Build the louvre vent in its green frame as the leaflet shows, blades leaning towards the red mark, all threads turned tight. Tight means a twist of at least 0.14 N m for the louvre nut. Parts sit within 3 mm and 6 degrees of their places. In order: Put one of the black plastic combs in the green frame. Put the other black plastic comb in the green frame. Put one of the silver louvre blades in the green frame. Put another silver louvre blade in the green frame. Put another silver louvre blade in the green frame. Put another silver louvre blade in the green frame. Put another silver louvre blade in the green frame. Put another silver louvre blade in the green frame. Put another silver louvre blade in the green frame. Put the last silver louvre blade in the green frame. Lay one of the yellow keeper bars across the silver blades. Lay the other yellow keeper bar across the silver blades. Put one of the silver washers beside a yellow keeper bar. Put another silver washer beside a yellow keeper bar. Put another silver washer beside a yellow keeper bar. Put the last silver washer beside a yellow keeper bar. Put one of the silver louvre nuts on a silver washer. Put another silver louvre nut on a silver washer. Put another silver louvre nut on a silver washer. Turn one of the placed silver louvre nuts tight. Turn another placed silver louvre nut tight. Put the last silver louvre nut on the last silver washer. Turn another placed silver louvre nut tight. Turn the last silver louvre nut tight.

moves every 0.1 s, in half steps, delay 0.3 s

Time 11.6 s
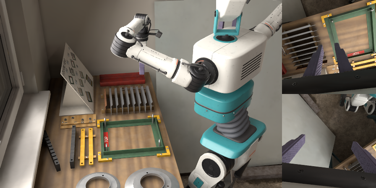C531 R616677702500600500432500427128e688624686 L495705643501600500509500400031e480636567

L397554453499454502500
L397554453499454502500
L398554455502454501500
L398554455501454503500e496522481
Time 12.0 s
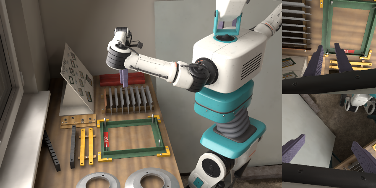C531 R616677702500600500432500427128e688624686 L476716634501600500538500407031e478642559

L399554454499454502500
L398554455500454500500
L399554454502454501500
L398554455501456503500
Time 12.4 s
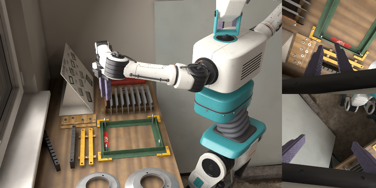C531 R616677702500600500432500427128e688624686 L450729622500600500571500430031e476650553

L400554456499454502500
L410554463499454502500
L422556469501454503500
L452562483501450503500
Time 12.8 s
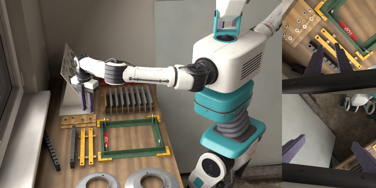C531 R616677702500600500432500427128e688624686 L428742611501600500591499458031e475658557

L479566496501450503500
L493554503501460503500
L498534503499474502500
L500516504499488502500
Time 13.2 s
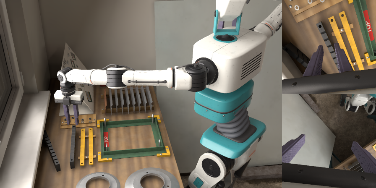C531 R616677702500600500432500427128e688624686 L415755604501600500600499495031e476669567

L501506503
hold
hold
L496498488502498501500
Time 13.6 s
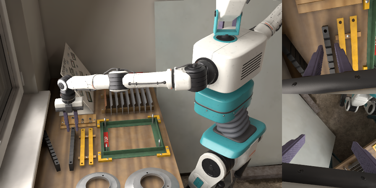C531 R616677702500600500432500427128e688624686 L414761605500600500599500512031e476672569

L494500472
L490500453500496500500
L488500442500494500500
L489498450
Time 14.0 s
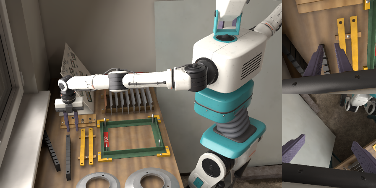C531 R616677702500600500432500427128e688624686 L414761603500600500599500512031e476671566

L492498464500498500500
L496500483
L499500494
hold
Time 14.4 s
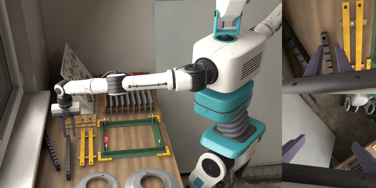C531 R616677702500600500432500427128e688624686 L412761593500600500599500515031e475671559

hold
L499500490500498500500
L497500479
L496500476
L497500479501498498500
